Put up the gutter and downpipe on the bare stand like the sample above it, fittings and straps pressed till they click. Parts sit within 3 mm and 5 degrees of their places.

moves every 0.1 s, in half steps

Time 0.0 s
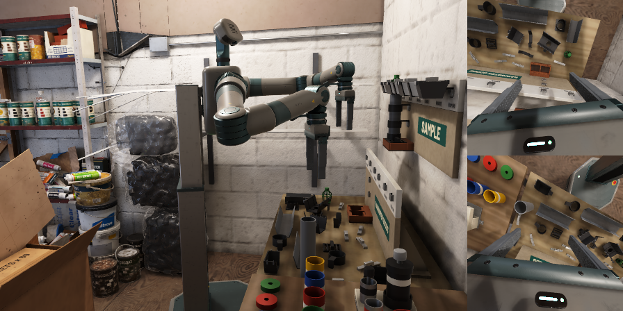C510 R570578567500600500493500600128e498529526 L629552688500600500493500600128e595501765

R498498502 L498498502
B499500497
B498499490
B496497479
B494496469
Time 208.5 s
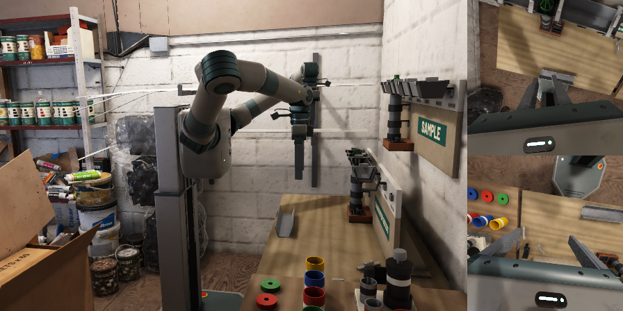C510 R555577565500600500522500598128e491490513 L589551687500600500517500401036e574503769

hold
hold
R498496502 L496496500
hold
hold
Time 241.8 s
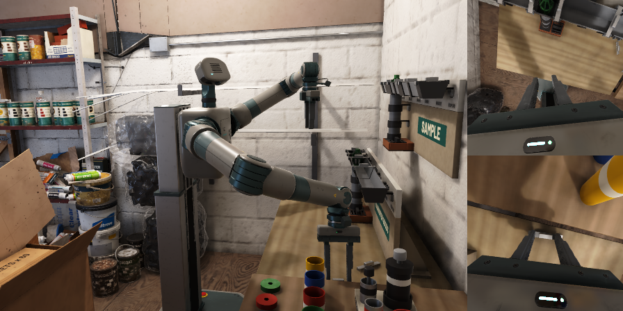C510 R580657526498598480401500512053e509561504 L589551687500600500517500401036e574502769

R498500500
R498498502500500500473
hold
hold
hold
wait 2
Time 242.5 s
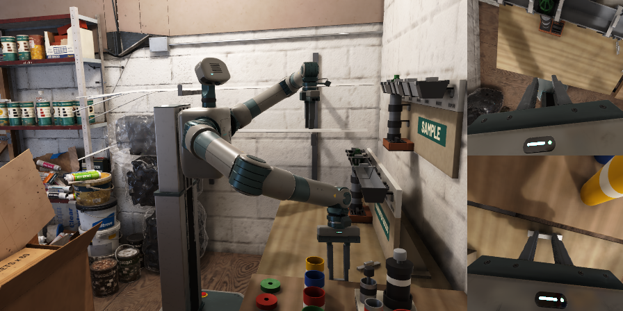C510 R580657526498598480401500512035e509561504 L589551687500600500517500401036e574502769

R498470506
R499440510
R499402510500502500500e498456494
R500380508e494444492
R498368506500504500500
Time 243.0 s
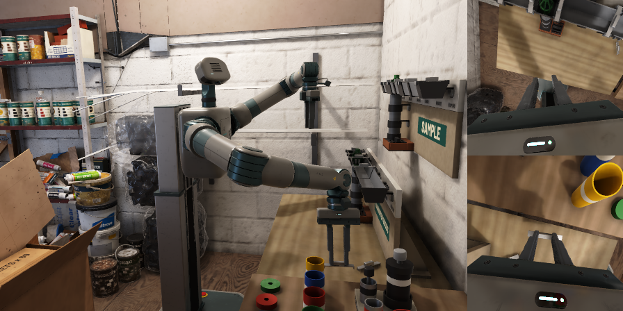C510 R580639527498598480401501513035e508554503 L589551687500600500517500401036e574502769

R498368506
R502368508500504500500
R505368510500504502500
R515366521500506502500e523442511
R524364533
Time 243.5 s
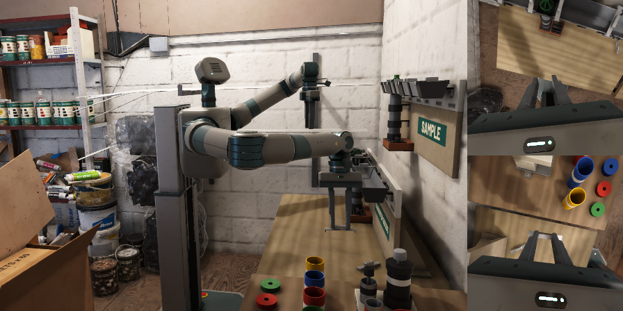C510 R582610530497598480401501516035e507543502 L589551687500600500517500401036e574502769

R535366548498506500500
R543374558
R550384567500504500500e575442550
R554394571500504500500e575426558
R560408571500504500500e572416566
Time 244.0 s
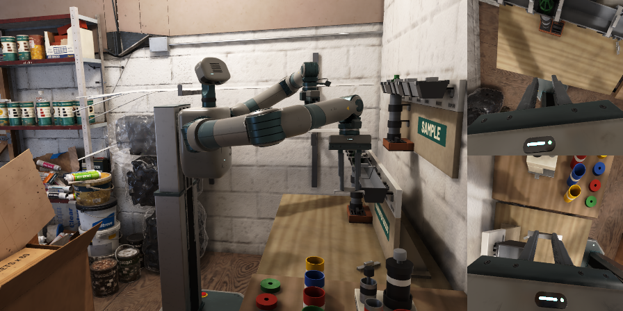C510 R593583543496598480402500519035e521528511 L589551687500600500517500401036e574502769

R566424568500504500500e570418572
R583450559500504498500e578446578
R598476547e586476583
R591506527e572502568
R568524510
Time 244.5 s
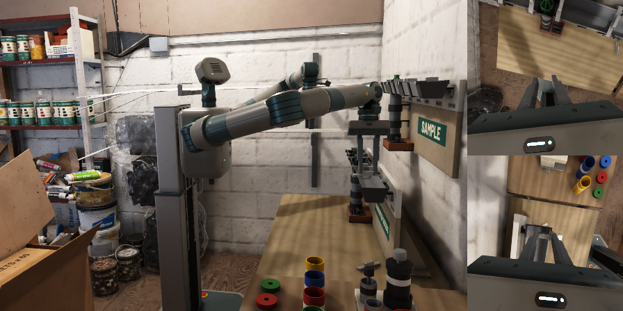C510 R610575554495598481402500522035e538517528 L589552687500600500517500401036e574502769

R536524498
R512514495500500498500
hold
hold
hold
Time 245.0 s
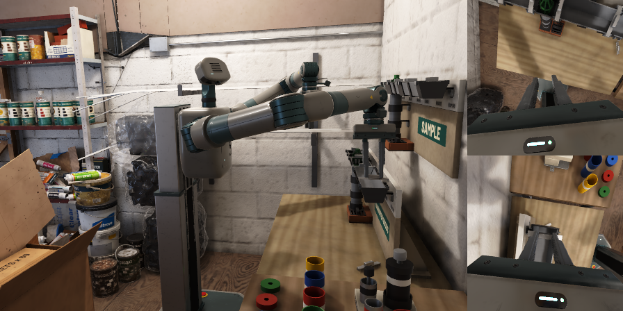C510 R615579553496598481402501522035e540519530 L588551687500600500517500401036e574502769

hold
hold
hold
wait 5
R498508500
R498516498502500502500
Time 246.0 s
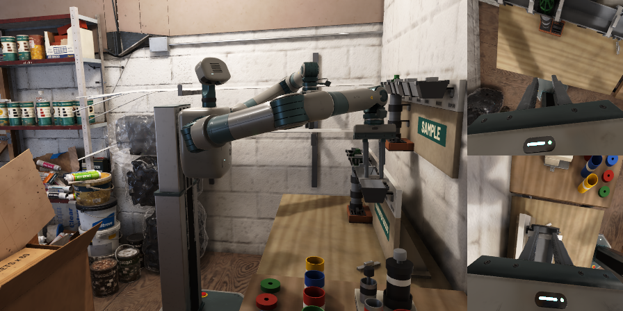C510 R616579553496598481402501522035e541519530 L589551687500600500517500401036e574502769

R498524498
R498526498
R498530500
R498530500
R498528502
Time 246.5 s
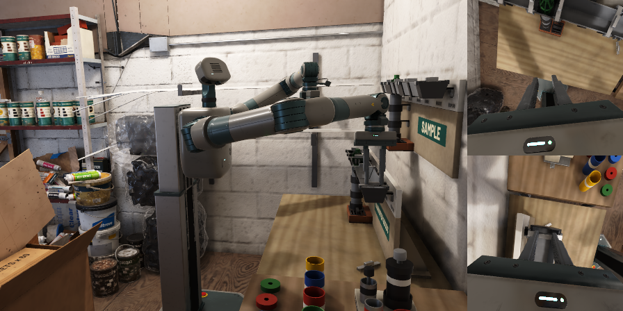C510 R616585553495598481402500522035e541522529 L589551687500600500517500401036e574502769

R498532500
R498532500502498500500
hold
hold
hold
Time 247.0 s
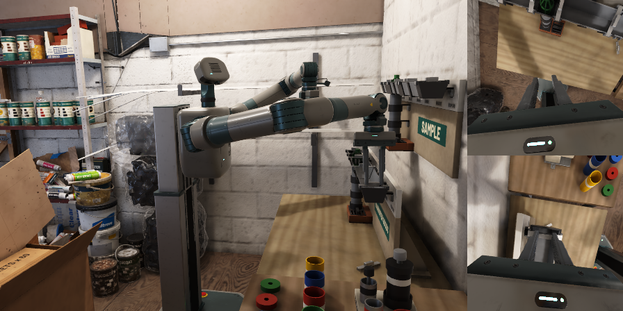C510 R616585553496598480402501522035e541523529 L588551688500600500517500401036e574502769

hold
R498516502
R496502502504500502513
R496498502
R494498502
hold
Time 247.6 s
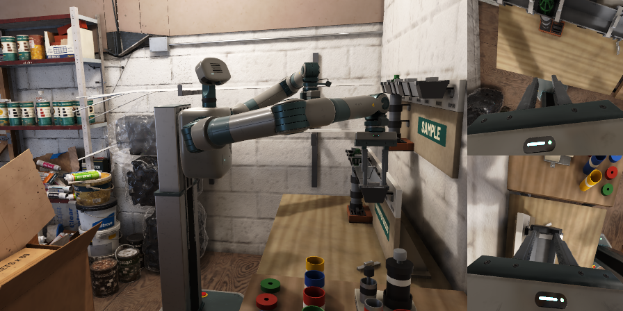C510 R616585553495598482402499522048e541523529 L589552687500600500517500401036e574502769

R494494504
R494478506
R490460507500500498500e500476506
R466462508502504494500e477476483
R440476505505510490500
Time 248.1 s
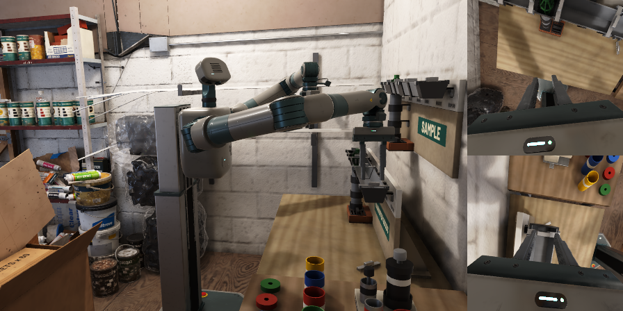C510 R615581554496598482402500522048e539520528 L589551687500600500517500401036e574502769

R420494502507516488500
R418506498509518486482
R416518497511520485500
R418528496513524483500
R422546496515528481500
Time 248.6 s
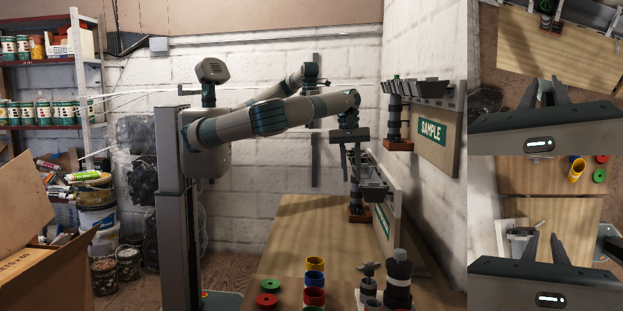C510 R596582554506599488407510536030e522523513 L589551687500600500517500401036e574502769

R432568496519532479500e409546437
R456594496523538475500
R484614495527542473500
R514624497531542474500
R534624498533542474500
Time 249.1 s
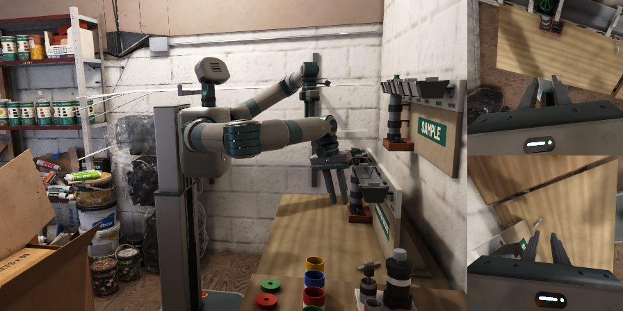C510 R589603553524597502425518564030e504537501 L588551687500600500517500401036e574502769

R548620499533540476500e471568484
R554614497533540476500
R556610497533536480500
R554608497531532482500
R554608495527526483500
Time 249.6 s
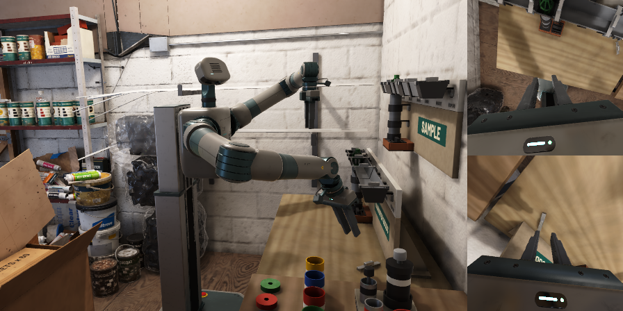C510 R600630552542589516450508586030e499552500 L589551687500600500517500401036e574502769

R552604495523522485500
R542588496517516489500
R532566498510510495500
R518536499
hold
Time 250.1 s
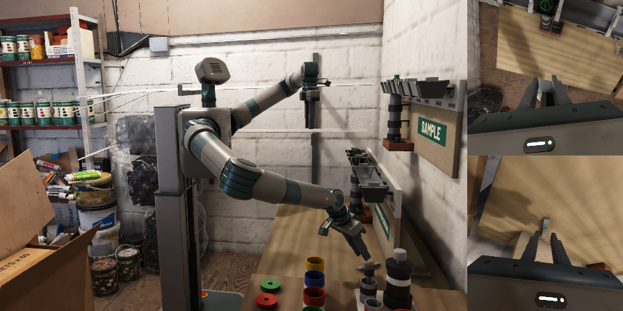C510 R609649551550584522461500592030e502563502 L589551687500600500517500401036e574502769

hold
hold
hold
hold
R510512507e520504509
R520526509500500498500e527510514
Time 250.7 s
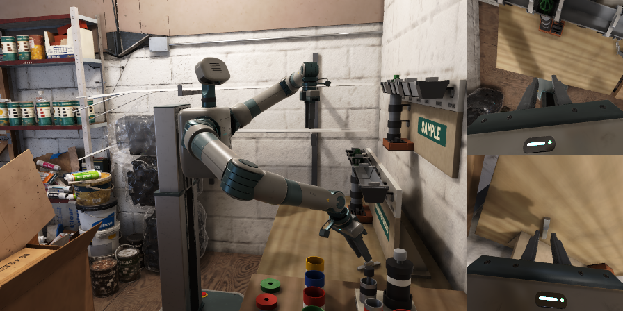C510 R610650552550584522461500592030e503563502 L588551687500600500517500401036e574502769

R525534511
R521532511
R514518507
hold
hold
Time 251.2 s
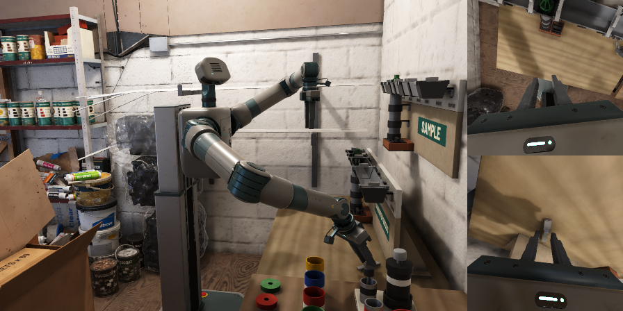C510 R614655553551584522461500592030e508566505 L589551687500600500517500401036e574502769

R498496502500500500470
R498498502
hold
hold
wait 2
R484476497
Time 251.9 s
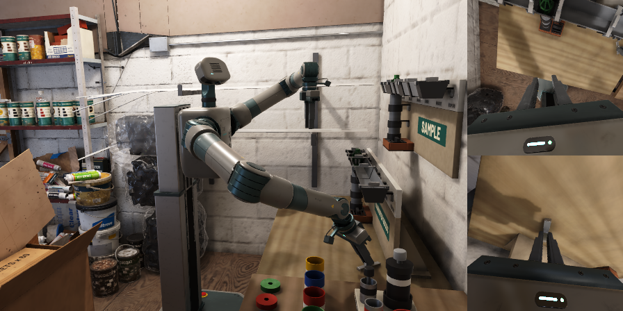C510 R614655553550584522461500592010e508566505 L589551687500600500517500401036e574502769

R466454494
R438426497500504500500
R413414509500508502500
R408406533500512502500
R421402558500514502500
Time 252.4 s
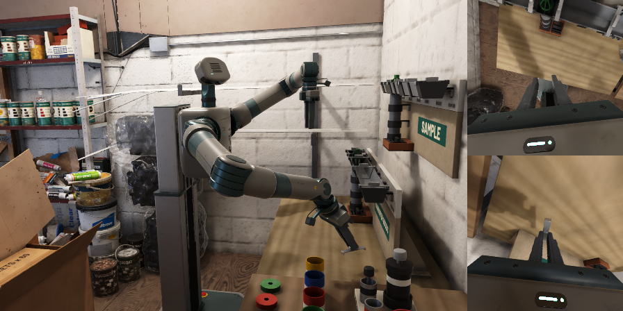C510 R599638555552584518466500594010e496560499 L588551687500600500517500401036e574502769

R441400581500516504500e502468496
R461400594500518504500
R476400603500518504500
R484402607500520502500
R488402610500520502500
